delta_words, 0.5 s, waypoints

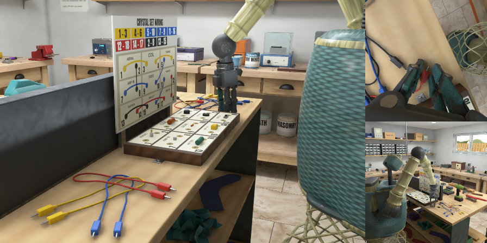R 175 313 1287, 11 99 4, 41 -1 -91, 24. Base. Camera 1219, 0 27 96, 100 -2 0

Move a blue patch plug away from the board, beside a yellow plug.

R left 4 up 36 near 1
